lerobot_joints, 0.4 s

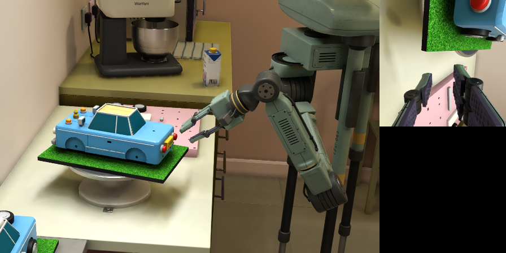R joints -92 54 41 133 -94 -97 90, 594 169 994, 68 -39 -63, 57 -26 78, 30. Torso joints 612. Base. Camera 1088 1668 1662, -29 -88 -38, -96 29 5
{"j1.pos": -91.9, "j2.pos": 54.4, "j3.pos": 40.7, "j4.pos": 132.7, "j5.pos": -94.2, "j6.pos": -96.8, "j7.pos": 89.9, "grip.pos": 25, "t1.pos": 612.1, "forward.pos": 0.0, "left.pos": 0.0, "turn_left.pos": 0.0}

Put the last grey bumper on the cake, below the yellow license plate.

{"j1.pos": -81.0, "j2.pos": 73.1, "j3.pos": 50.1, "j4.pos": 134.5, "j5.pos": -93.6, "j6.pos": -97.6, "j7.pos": 66.7, "grip.pos": 25, "t1.pos": 611.5, "forward.pos": 0.0, "left.pos": 0.0, "turn_left.pos": 0.0}
